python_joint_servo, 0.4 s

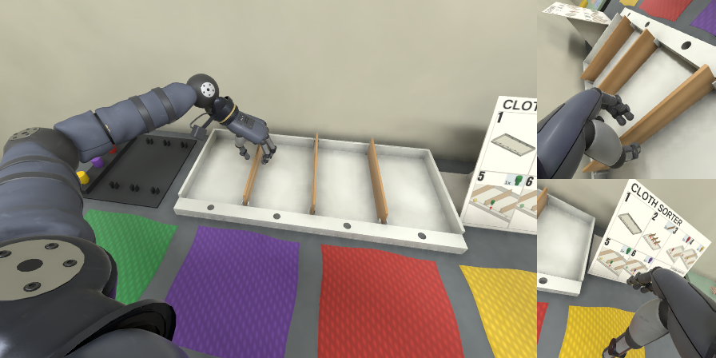R joints 64 53 -43 118 57 -97 48, 527 -246 189, 0 0 -100, 100 0 0, 96, tips 15 -12 123, 21 106 124, 4 106 125, -13 107 122, -28 104 102. L joints 58 69 -58 90 106 -62 -62, 549 352 60, 18 4 -98, -34 94 -3, 34, tips 15 -22 124, 24 -71 125, 6 -71 125, -10 -40 66, -21 -39 60. Torso joints 593. Base. Head 32 46. Camera 119 43 520, 59 37 -72, 53 -85 0
right.servo_j([1.118, 0.923, -0.742, 2.067, 0.994, -1.701, 0.840])
right.gripper.move(0.096)
right.move_thumb(0.015, -0.012, 0.123)
right.move_index(0.021, 0.106, 0.124)
right.move_middle(0.004, 0.106, 0.125)
right.move_ring(-0.013, 0.107, 0.122)
right.move_little(-0.028, 0.104, 0.102)
left.servo_j([1.020, 1.199, -1.018, 1.573, 1.852, -1.077, -1.075])
left.gripper.move(0.034)
left.move_thumb(0.015, -0.022, 0.124)
left.move_index(0.024, -0.071, 0.125)
left.move_middle(0.006, -0.071, 0.125)
left.move_ring(-0.010, -0.040, 0.066)
left.move_little(-0.021, -0.039, 0.060)
torso.move(0.593)
base.move(0.000, 0.000, 0.000)
head.move(0.557, 0.802)

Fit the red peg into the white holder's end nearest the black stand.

right.servo_j([1.119, 0.922, -0.742, 2.068, 0.994, -1.702, 0.840])
left.servo_j([1.055, 1.257, -0.981, 1.598, 1.867, -1.127, -1.011])
left.gripper.move(0.039)
left.move_thumb(0.015, -0.020, 0.124)
left.move_index(0.024, -0.073, 0.125)
left.move_middle(0.006, -0.074, 0.125)
head.move(0.555, 0.802)
